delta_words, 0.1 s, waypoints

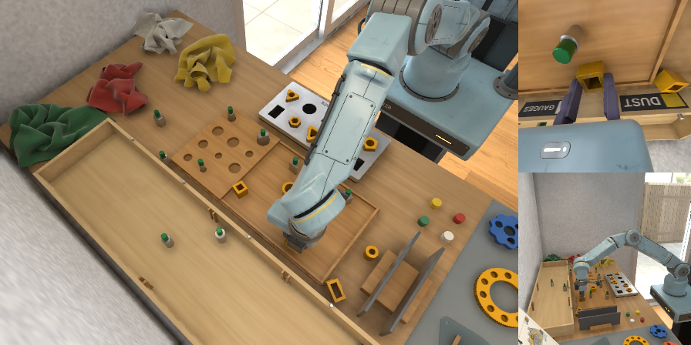R 68 697 234, 0 100 -1, 82 -1 -57, 33. Base. Camera 737, -3 87 50, 100 3 0

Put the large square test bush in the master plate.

R up 16 tipaway 0 close 32 B500500500
